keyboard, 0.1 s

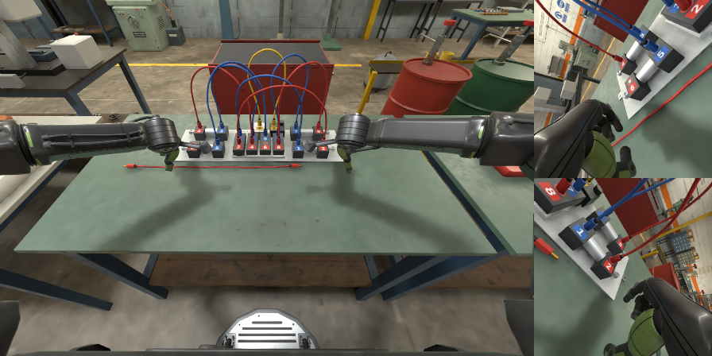R 257 445 465, 38 93 -1, 8 -2 100, 48, tips 15 4 123, 15 90 124, 6 44 74, -9 40 66, -21 39 60. L -314 455 463, -39 92 -3, 14 2 -99, 13, tips 17 -27 106, 18 -67 108, 6 -44 74, -10 -40 66, -21 -39 59. Base. Head 0 49. Camera 527, 0 75 66, 100 0 0

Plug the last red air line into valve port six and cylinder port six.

R> a1 f3 s2 k1 q1 l3 L> a9 f4 s2 k2 e2 j3
